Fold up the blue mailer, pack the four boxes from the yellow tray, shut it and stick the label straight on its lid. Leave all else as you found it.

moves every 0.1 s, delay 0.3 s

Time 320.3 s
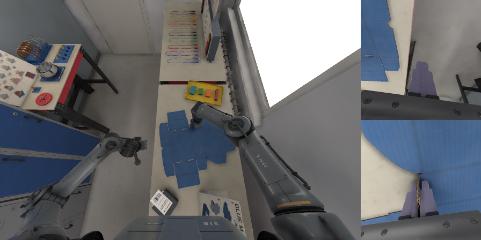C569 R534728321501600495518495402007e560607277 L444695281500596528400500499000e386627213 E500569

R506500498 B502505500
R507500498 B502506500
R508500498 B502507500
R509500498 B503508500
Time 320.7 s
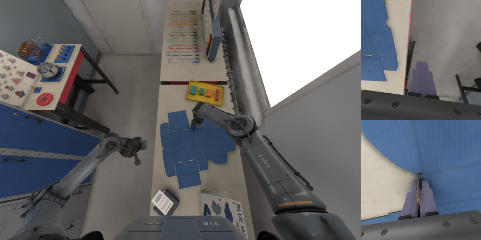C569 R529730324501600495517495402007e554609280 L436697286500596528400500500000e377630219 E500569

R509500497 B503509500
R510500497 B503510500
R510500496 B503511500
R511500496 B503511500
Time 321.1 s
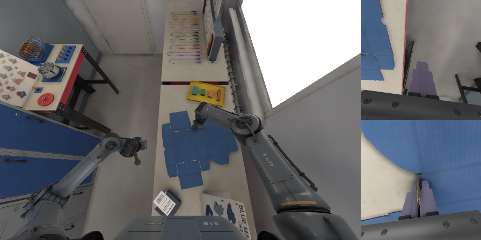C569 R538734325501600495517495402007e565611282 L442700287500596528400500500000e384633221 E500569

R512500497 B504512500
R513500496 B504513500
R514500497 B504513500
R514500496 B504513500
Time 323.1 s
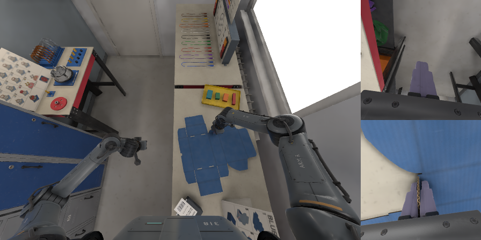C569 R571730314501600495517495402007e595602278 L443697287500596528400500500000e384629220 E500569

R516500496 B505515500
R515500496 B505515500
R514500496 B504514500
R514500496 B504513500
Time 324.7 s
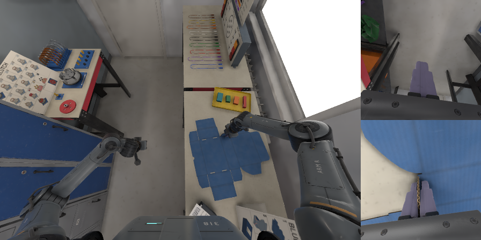C569 R588728306501600495516495401007e604597270 L439695285500596528400500501000e379627219 E500569

R504500499 B501503500
R503500499 B501502500
R502500500
hold
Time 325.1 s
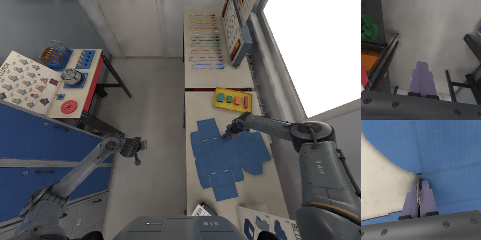C569 R593728304501600495518495402007e608596269 L441695283500596528400500500000e382627216 E500569

hold
hold
hold
R496499503500498499500
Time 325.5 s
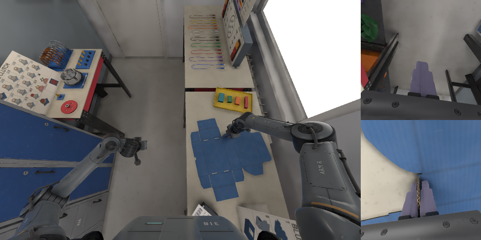C569 R594728304501600495517495402007e609596269 L441695283500596528400500500000e382627216 E500569

R491499506500495499500e495503501
R486499509500492500500e492505503
R483500510500491500500e488504506
R481500512500490500500e486505506
R480500512500489500500e486506505
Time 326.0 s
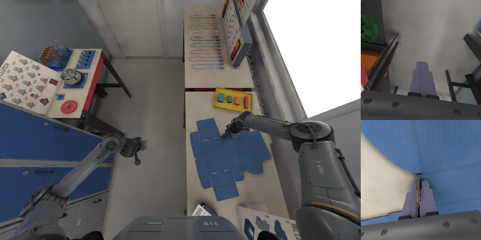C569 R592728305502600495521495402007e608597269 L441695283500596528400500500000e382627216 E500569

R480500510500490500500
R480500509501490499500
R480500509501490499500
R480500508500489500500
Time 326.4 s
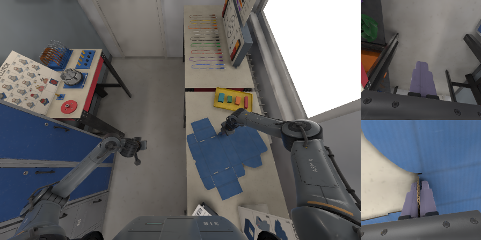C569 R584728310502600495536495407007e602599271 L441695283500596528400500500000e382627216 E500569

R479500508500489500500
R478500507500490500500
R478500507500490499500
R479499506501490499500
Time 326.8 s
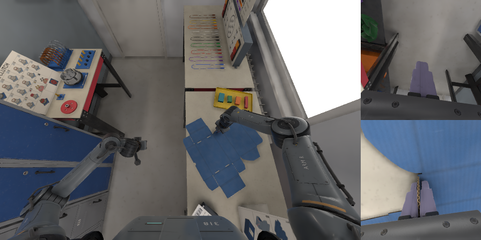C569 R575728314503600496550495413007e595600275 L441695283500596528400500500000e382627216 E500569

R483499505501492500500
R489500503500494500500
R495500502
R498500501
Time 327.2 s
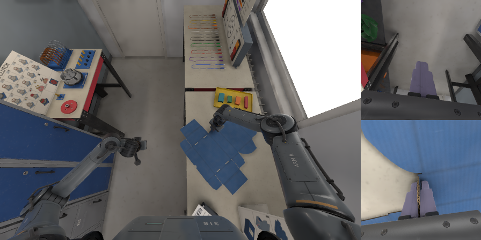C569 R565728317504600496563495422007e587601277 L441695283500596528400500500000e383627216 E500569

hold
R500500500
R500500500500500500521
hold
hold
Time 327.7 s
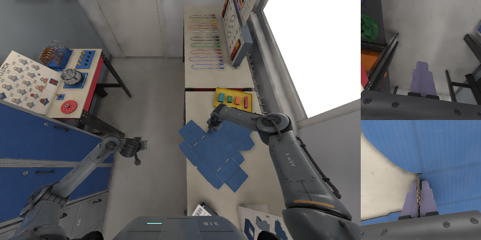C569 R562728317504600496567495426007e584601278 L441695283500596528400500500000e382627216 E500569

hold
hold
hold
R500498500
R500486500
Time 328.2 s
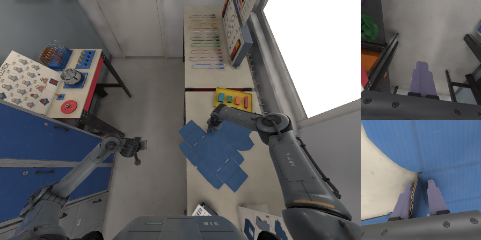C569 R562728317504600496567494426028e584601278 L441695283500596528400500500000e382627216 E500569

R500473500
R501467501
R500466499
R496465496
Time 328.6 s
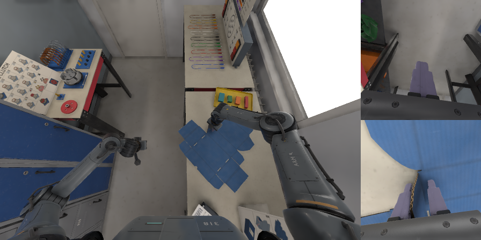C569 R562723318504600496567495426028e586599279 L441695283500596528400500500000e383627216 E500569

R493463494
R490461491
R488460489
R487460488
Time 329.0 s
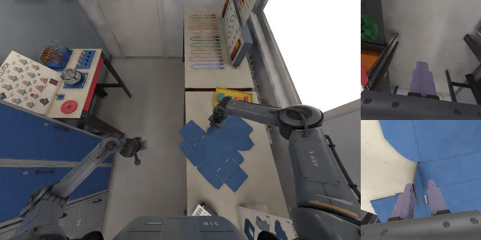C569 R561708316504600497567495426028e594589280 L441695283500596528400500500000e382627216 E500569

R488463490
R493477494
hold
hold
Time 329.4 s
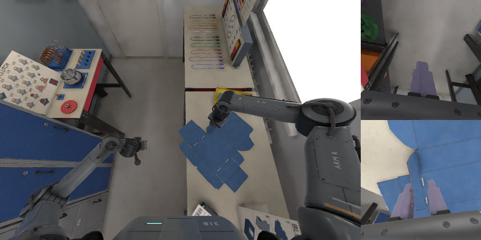C569 R556690312504600497567495426028e600578279 L441695283500596528400500500000e382627216 E500569

hold
R500500500 L500499500
R500495500e499492501 L500495500e500494500
R500486500e499483501 L500487500e500485500
R500480501e500479500 L500480501e500480500
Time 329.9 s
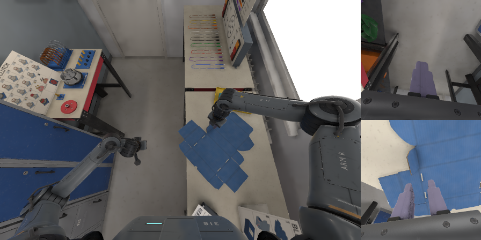C569 R555686311504600496567495426028e602575279 L441695283500596528400500500000e382627216 E500569

R500479500e501479500 L500478500e500479500
R500482499e500481500 L500482499e500480499
R500489500e500488500 L500489500e500487499
hold
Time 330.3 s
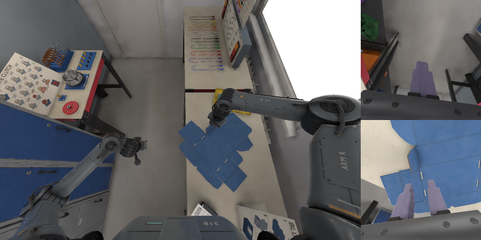C569 R556687315504600496568495426028e603575283 L443695286500596528400500499000e385628218 E500569

hold
hold
hold
hold
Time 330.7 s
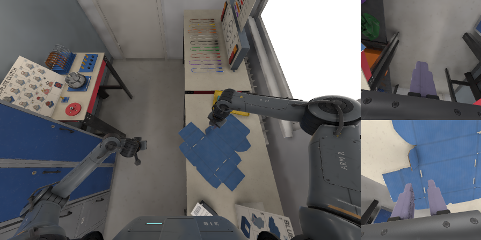C568 R552685316504600496566495425028e599573284 L439693289500596528400500500000e379625222 E500569

B500500497
B500501489
B499501477
B499502464
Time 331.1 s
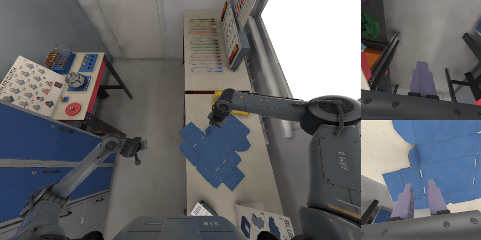C568 R552684316504600496566495425028e599573284 L439693289500596528400500500000e379625222 E500569

B499503453
B498504443
B498504436
B498504430
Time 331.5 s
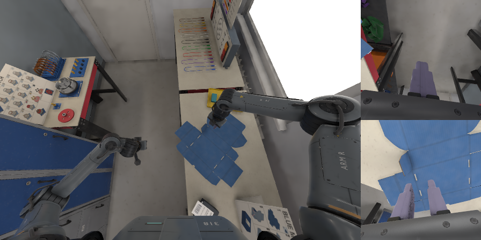C569 R556690309504600496565495424028e600578278 L442699284501596528400500502000e381630216 E500569

B498504427
B498505425
B498505425
B498504428
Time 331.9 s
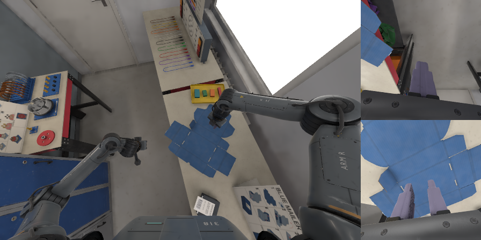C569 R558688313504600496565495424028e602577283 L444697288501596528400500502000e383629218 E500569

B498504433
B499504440
B499503448
B499503457
